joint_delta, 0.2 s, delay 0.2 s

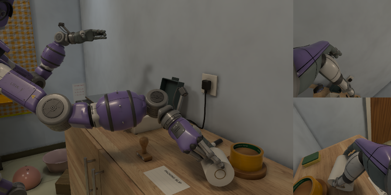R joints 74 42 -9 51 -16 -68 129, 602 -684 887, 64 -43 -64, -55 -83 0, 50, tips 14 2 125, 15 91 126, 6 44 64, -10 42 57. L joints 71 32 3 109 81 -60 59, 566 151 1205, 12 -99 -8, -97 -11 -20, 96, tips 15 12 123, 21 -106 124, 4 -106 125, -13 -107 122. Torso joints 374. Camera 157 -1082 1200, 49 83 -26, 86 -51 -1

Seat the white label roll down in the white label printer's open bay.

R486521489670551376446485t503529498i502472498m500501499r500501499 L501500500500500500501500
